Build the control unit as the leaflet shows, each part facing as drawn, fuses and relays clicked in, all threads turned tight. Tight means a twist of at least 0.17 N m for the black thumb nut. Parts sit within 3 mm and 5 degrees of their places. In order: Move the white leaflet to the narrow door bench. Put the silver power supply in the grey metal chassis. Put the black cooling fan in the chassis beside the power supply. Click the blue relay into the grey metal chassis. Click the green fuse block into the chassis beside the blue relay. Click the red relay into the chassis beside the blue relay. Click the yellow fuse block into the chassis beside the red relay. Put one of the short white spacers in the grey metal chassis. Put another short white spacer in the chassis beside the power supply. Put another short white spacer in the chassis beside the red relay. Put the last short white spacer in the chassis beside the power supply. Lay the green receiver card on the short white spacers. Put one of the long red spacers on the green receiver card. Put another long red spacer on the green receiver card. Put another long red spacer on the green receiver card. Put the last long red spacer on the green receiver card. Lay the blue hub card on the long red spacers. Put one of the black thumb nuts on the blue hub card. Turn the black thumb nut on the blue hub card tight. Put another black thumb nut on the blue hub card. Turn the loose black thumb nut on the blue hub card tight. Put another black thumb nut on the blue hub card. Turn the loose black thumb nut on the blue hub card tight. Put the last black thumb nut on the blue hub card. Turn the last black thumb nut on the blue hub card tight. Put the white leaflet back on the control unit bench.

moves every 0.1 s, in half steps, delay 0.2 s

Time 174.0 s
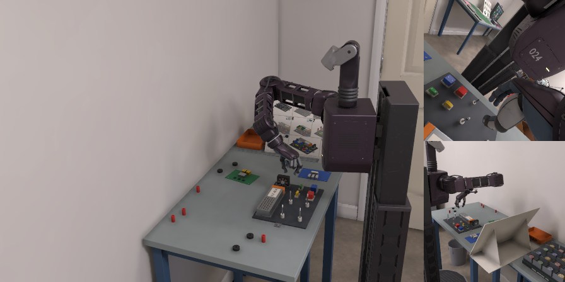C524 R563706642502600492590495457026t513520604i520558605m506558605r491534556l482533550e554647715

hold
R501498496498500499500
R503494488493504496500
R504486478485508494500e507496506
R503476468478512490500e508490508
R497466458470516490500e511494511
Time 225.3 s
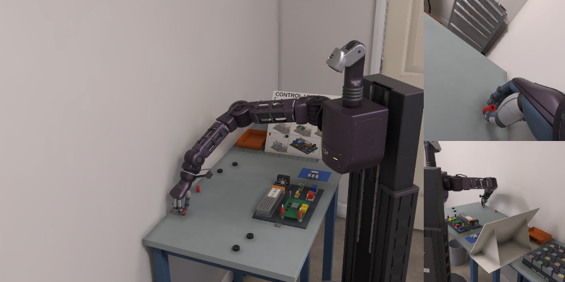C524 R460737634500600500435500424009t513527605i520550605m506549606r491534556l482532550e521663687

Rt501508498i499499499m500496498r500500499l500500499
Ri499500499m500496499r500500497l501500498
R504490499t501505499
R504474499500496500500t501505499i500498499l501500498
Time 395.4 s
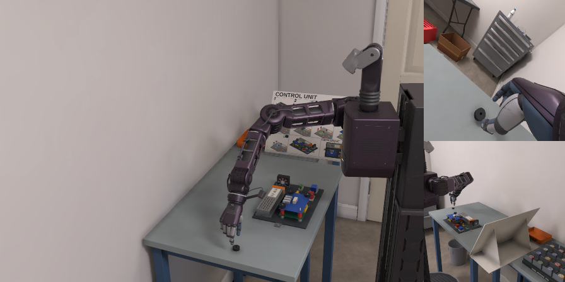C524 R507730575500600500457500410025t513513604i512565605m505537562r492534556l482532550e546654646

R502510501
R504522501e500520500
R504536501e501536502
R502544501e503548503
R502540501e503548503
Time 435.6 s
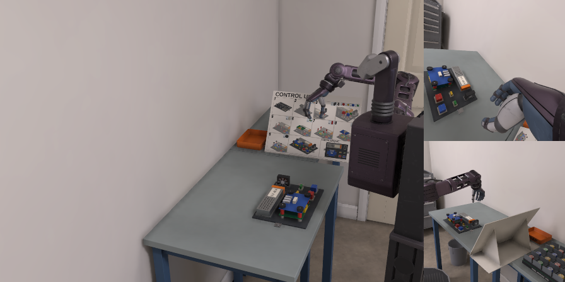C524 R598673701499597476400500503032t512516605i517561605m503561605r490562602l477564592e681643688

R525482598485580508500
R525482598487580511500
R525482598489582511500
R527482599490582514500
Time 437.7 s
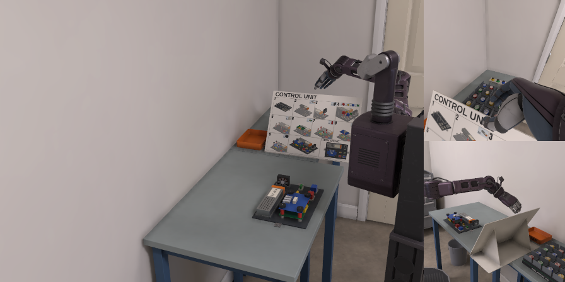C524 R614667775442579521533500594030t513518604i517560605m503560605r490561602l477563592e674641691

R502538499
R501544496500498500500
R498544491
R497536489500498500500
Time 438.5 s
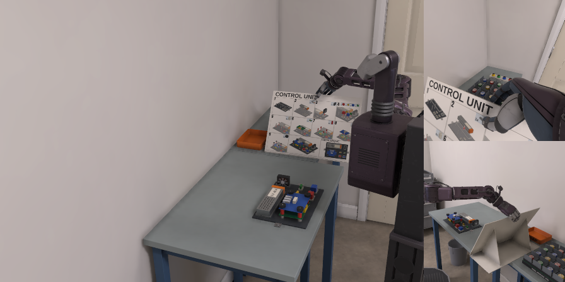C524 R615680774442579520532500595030t513518604i517560605m503560605r490561602l477563592e676645690

hold
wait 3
R499496498
hold
hold
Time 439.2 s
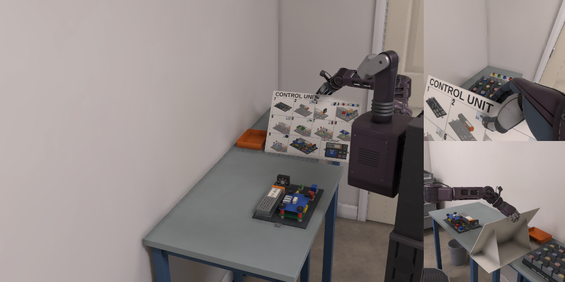C524 R614680774442579519532500595030t513518604i517560605m503560605r490561602l477563592e676645690

hold
Rt500505500i500495500m500495500r500495500l500495500
hold
Ri500495500m500495500r500495500l500495500
Rt500504500i500495500m500494500r500495500l500495500
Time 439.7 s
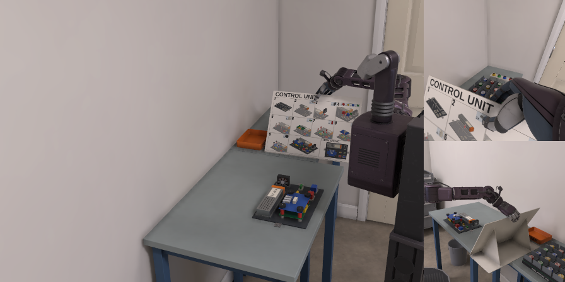C524 R614680774442579519532500595028t513519604i517559605m503559605r490560602l477562592e676645690

Rt500504500i500495500m500495500r500495500l500495500
Ri500495500m500494500r500495500l500495500
Rt500504500i500495500m500494500r500495500l500495500
Rt500504500i500495500m500494500r500495500l500495500
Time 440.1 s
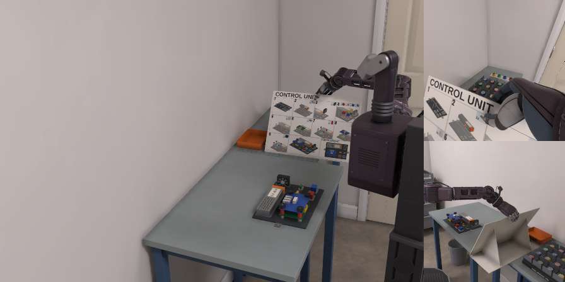C524 R614680774442579519532500595015t513524604i517552605m503552606r490553602l477555592e676645690

Rt500504500i500499500m500494500r500495500l500495500
Rt500504500m500495499r500495500l501495500
Rt500504500r500495500l501495500
Rt500505500
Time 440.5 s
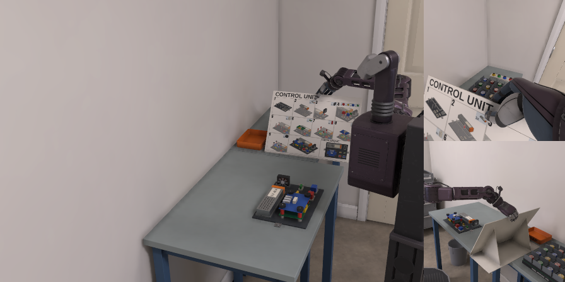C524 R614680774442579519532500595005t513529604i517549606m503545606r490547602l476549592e676645690

R497498495t500505500l500498500
R492490483t500503499i500496499r500497500l500497500
R486482469t500507497i500493498m501496498
R480476453t501512494i500490496m501494497
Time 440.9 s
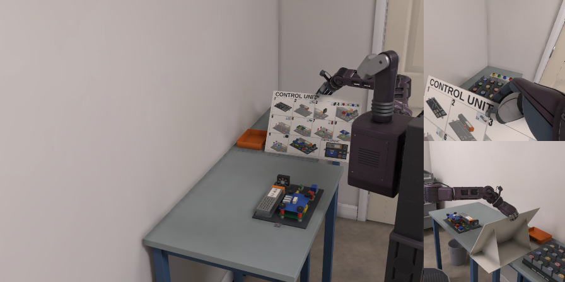C524 R614680774442579519532500595001t513533605i517550606m503543606r490542602l477544592e676645690

R475474446t501514494
R474474443i499492497r500499500l500499500
R474472443
R478456451m501494497
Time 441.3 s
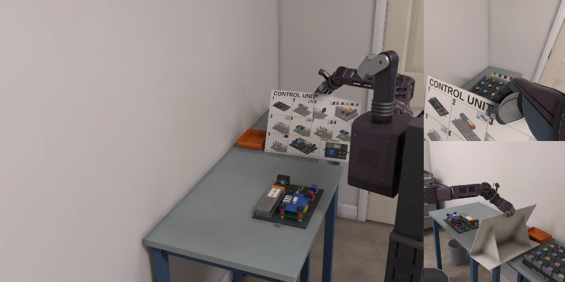C524 R611676767442579520532500595000t513534604i518547605m503543605r490540603l477542592e679646689

R484434460i500494498r501497498
R486404469
R482384468500498500500
R464390449500496500500e479456502
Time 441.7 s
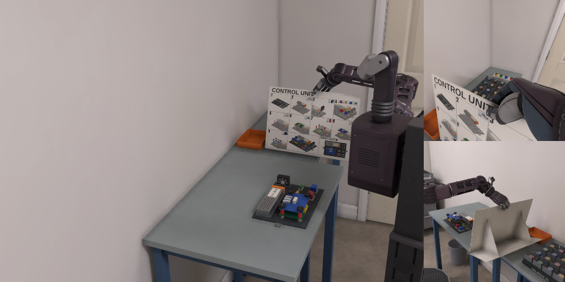C524 R607668758442579520532500595000t513534604i517546605m504543605r490540603l477541592e681645688

R443414422500490500500r499500500e477456502
R423446404500480500500e479464501
R416470396500472500500e479474502
R413488395500464500500r500499500e476478504
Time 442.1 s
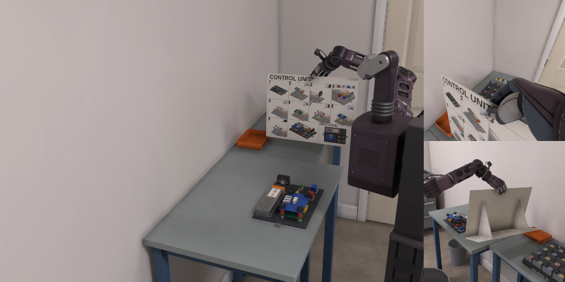C524 R600648748441579518529500596000t513533604i518546605m504542605r490539602l477541592e677637689

R411496395500460500500e476480504
R411498395500456500500e472480505
R409498392500452500500e465478505
R409498392500450500500e461478506
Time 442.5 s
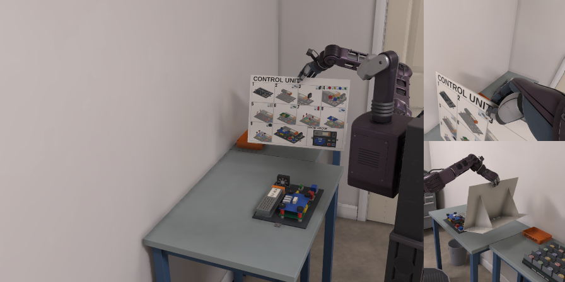C524 R583645727439579505508499600000t513534604i518546605m504542605r489539602l477541592e672632689

R409500394498450499500e453476506
R409498394498448499500e446478506
R408498396499448502500e439478504
R408498396499448502500e435480503
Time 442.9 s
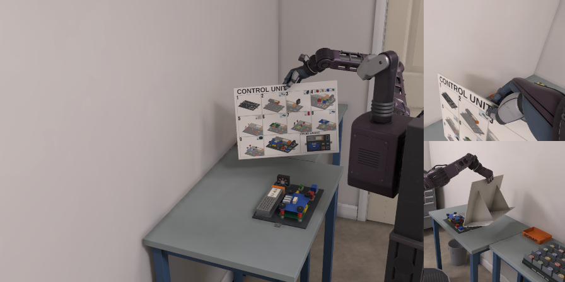C524 R566645706441579485476499597000t513534604i518547605m504542605r489538602l477541592e664627690

R408500396499448502500e423484502
R407498394499448502500e415488500
R407498394498450501500e406490495
R407498394498452499500e401494490
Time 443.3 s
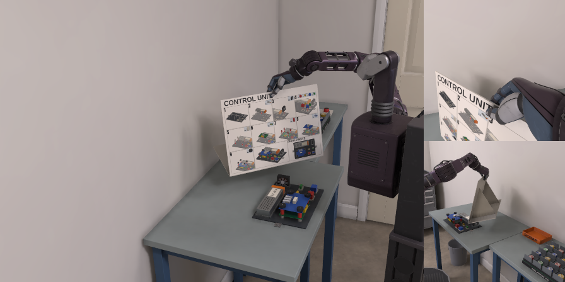C524 R548645685450579466444500583000t513534604i518546605m504542605r489539602l477541592e650623691

R407498394499454502500e395496482
R407498394499456502500t501513495r501498499e393502475
R407498394499460502500e389508467
R407500392499464502500e385512458
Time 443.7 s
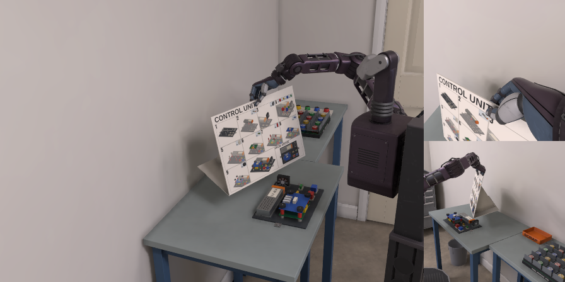C524 R531645664464579451420501560000t513534604i518547605m504542605r489539602l477541592e630621688

R409504392499470502500e389516451
R413516395499482502500e399512443
R422530406e414510441
R444550431e439512456
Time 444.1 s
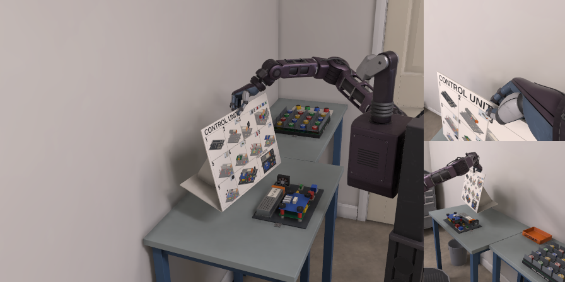C524 R513646642478579443407501537000t514533604i518546605m504542605r490538602l477541592e608622680

R468562458e464522480
R488558484e486522498
R499542496e495514503
R502522501500500500500
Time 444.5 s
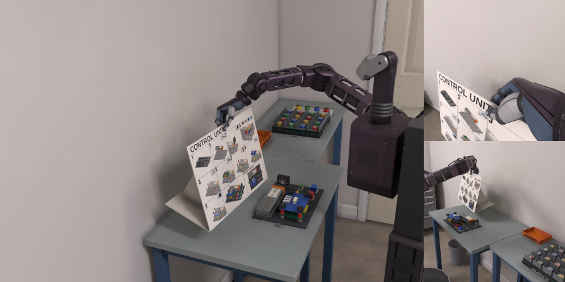C524 R501655628479579443406500535000t514533604i518546605m504542605r490538602l477541592e595625671

hold
hold
hold
hold
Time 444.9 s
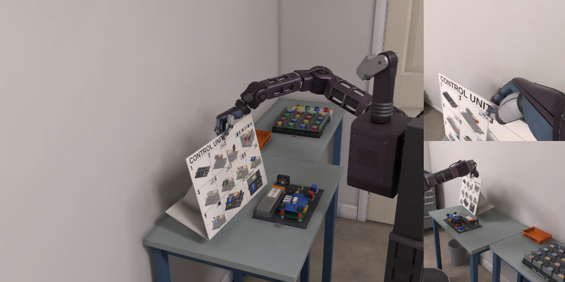C524 R500661627479579442406500535000t514533604i518546605m504542605r490538602l477541592e594628672

hold
R502498499
hold
Rt501514495i500495499r500498499
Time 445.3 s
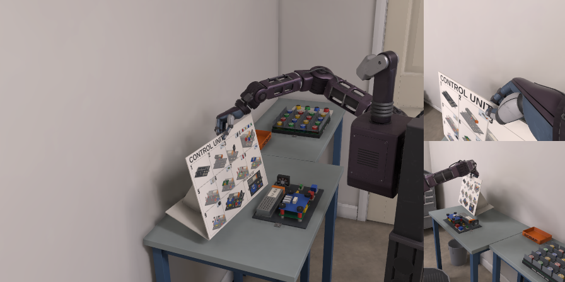C524 R500661627479579442406500535000t514533604i518546605m504542605r490538602l477541592e594627672

hold
hold
hold
R502502499500482500500
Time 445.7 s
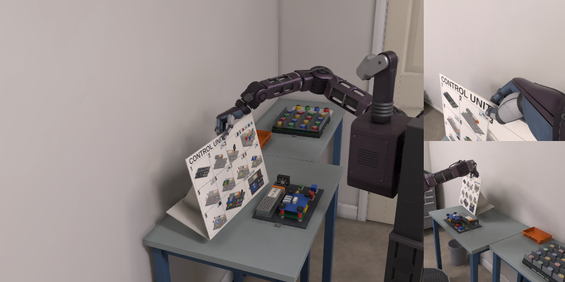C524 R501661628479579442406500535000t514533604i518547606m504542605r490537602l477541592e594628672

R502508499499468502500
R502526501499472502500
R501540498
R501544496
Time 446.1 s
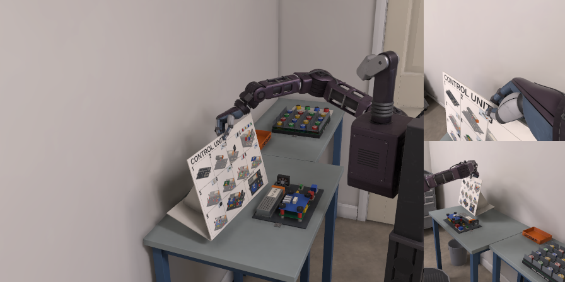C524 R501662628485579440403500525000t514533604i518547606m504542605r490537601l477541592e593632673

R501536496
R491526502
R479516509
R465514515
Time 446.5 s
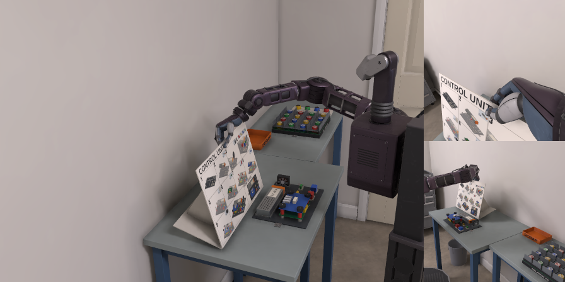C524 R501670628488579440402500519000t514533604i518547606m504542605r490537601l477541592e592638674

R452514522
R444518524
R441520525
R444524524
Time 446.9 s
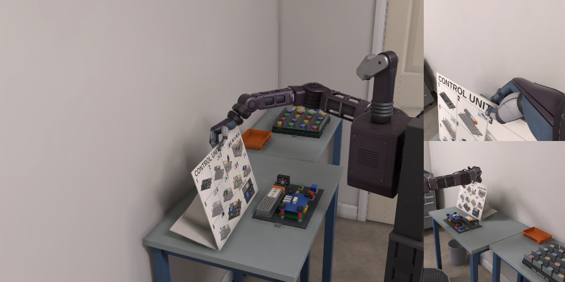C524 R495673631488579439402500519000t514533604i518547606m504542605r489537602l477541592e588644671

R453524520
R465520515i499493497
R479514509
R491508504
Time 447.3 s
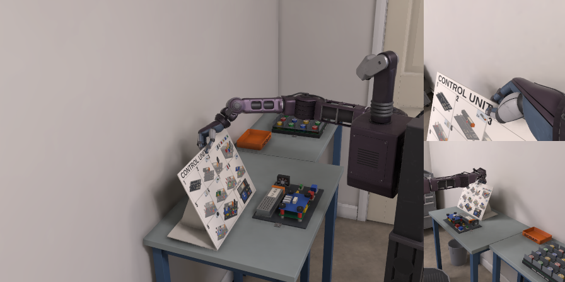C524 R483678636488579439402500519000t515534604i518548606m504542605r490537601l477541592e579650660

hold
Rt498510496
hold
Rm499495498
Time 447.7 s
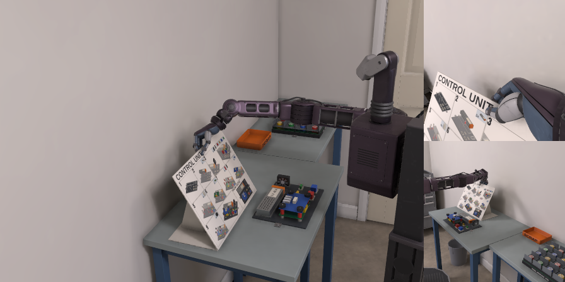C524 R480680637488579439402500519000t515535604i518548606m504542605r490537601l477541592e575652653

Rt499505498i500496499m500498499
Rt501500500i500500501m501500500
Rt500498500i500502500m501502500r500502500l500502500
Rt500496500i500504499m500504500r500504500l500505500
Rt499490500i500510499m500511500r499514501l500513500
Rt498486500i500515498m500515499r499521501l499517500
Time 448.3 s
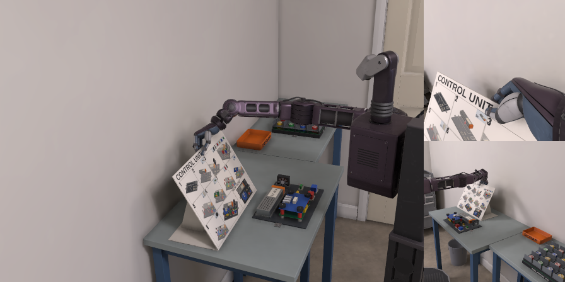C524 R480680638488579440402500519001t515533604i518550607m504543606r490537601l477541592e575652653

Ri500508499m500514499l500515500
Ri500502500m499508500r501511500l500510500
Rr501505500
hold
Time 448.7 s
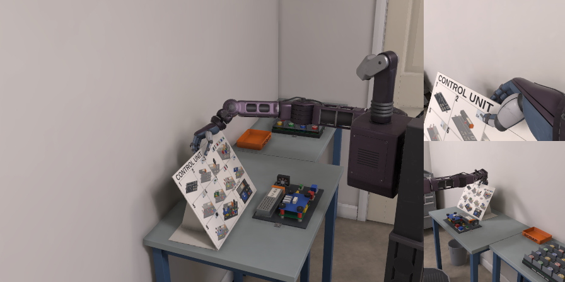C524 R480680638488579440402500519027t513520604i518562605m504557605r489556602l476558592e575652653

hold
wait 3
R501488498
R501468498
R507438496
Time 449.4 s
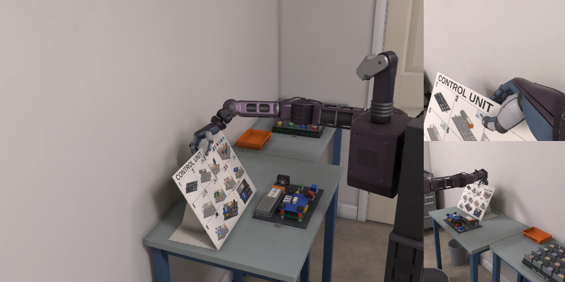C524 R480680638488579440402500519030t513518604i518561605m503561605r490561602l476562592e575652653

R517408490
R535406485e531442546
R556432476e553446572
R572462472
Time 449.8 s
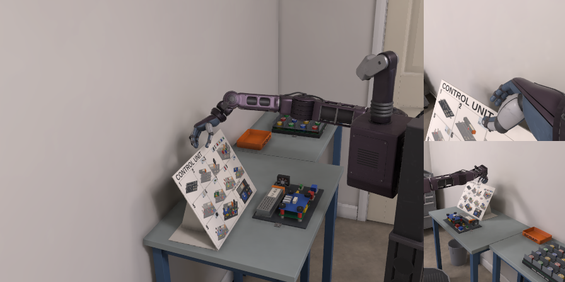C524 R481669637488579440402500520030t513518604i518561605m503561605r490561602l476562592e576646654

R583476469
R598482460
R603492456
R582508464e557470541
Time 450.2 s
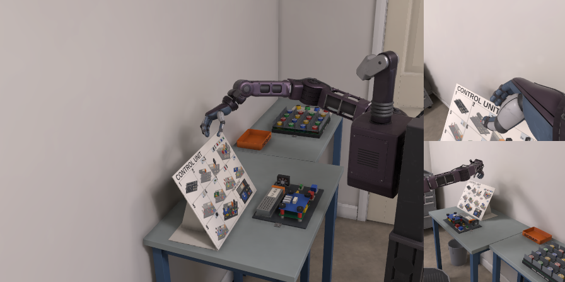C524 R494659632487579440402499520030t513518604i518561605m503561605r490561602l476562592e588636669

R552518477
hold
R506506493
hold
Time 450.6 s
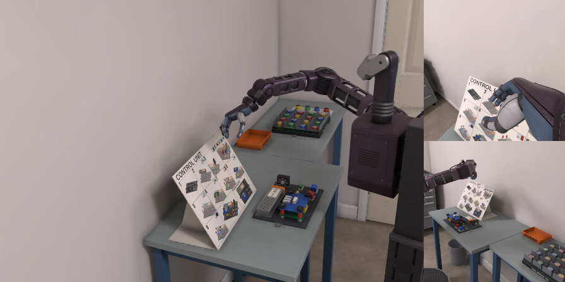C524 R510659626487579440402499520030t513518604i518561605m503561605r490561602l476562592e599630678

R501500496
hold
hold
hold
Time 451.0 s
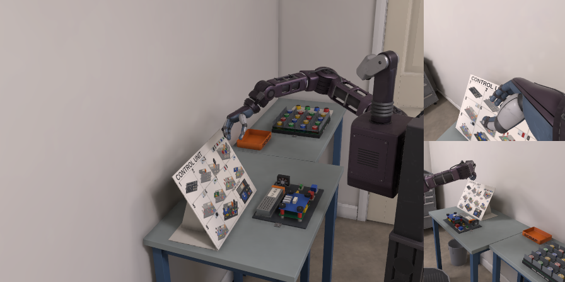C524 R511660626488579440402500520030t513518604i518561605m503561605r490561602l476562592e600630678

hold
hold
hold
hold
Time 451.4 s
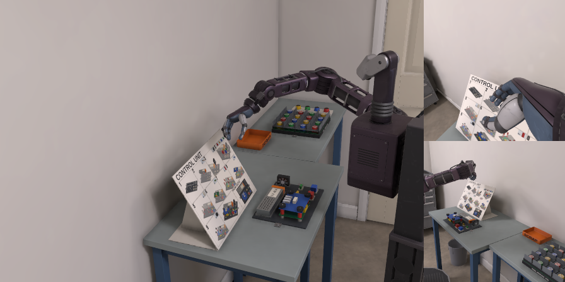C524 R511660626488579440402500520030t513518604i518561605m503561605r490561602l476562592e600630678

hold
hold
hold
hold
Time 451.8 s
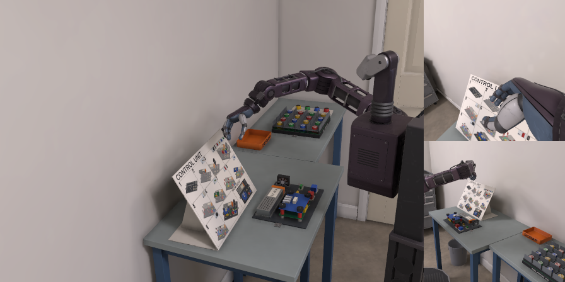C524 R511660626488579440402500519030t513518604i518561605m503561605r490561602l476562592e600630678

done
